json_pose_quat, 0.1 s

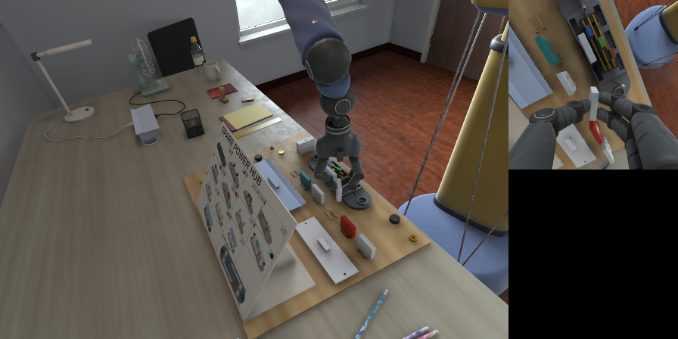R 689 -183 105, -4 5 -100, -71 70 6, 7, tips 0 -14 176, 15 15 177, -15 14 178. Camera 1191 188 707, -41 -64 -65, -77 62 -13
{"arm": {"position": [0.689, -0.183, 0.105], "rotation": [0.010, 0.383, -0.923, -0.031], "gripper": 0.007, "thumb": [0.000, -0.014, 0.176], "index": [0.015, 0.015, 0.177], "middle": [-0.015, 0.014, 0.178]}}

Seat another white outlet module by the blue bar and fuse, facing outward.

{"arm": {"position": [0.660, -0.195, 0.118], "rotation": [0.005, 0.185, -0.982, -0.036], "gripper": 0.000, "thumb": [0.000, 0.000, 0.170], "index": [0.015, 0.005, 0.173], "middle": [-0.015, 0.003, 0.173]}}
